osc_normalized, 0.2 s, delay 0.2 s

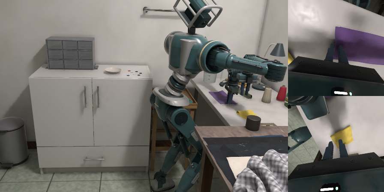R 303 -221 891, 0 -1 -100, 95 -30 0, 19. L 324 -76 781, 3 9 -100, 27 96 9, 15. Base. Camera -842 -1400 1416, 36 87 -35, 93 -37 4

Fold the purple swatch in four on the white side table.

[0.000, 0.000, 0.000, 0.000, 0.000, 0.000, 0.66, 0.000, 0.024, 0.030, -0.041, 0.017, 0.000, 0.42, 0.000, 0.000, 0.000]
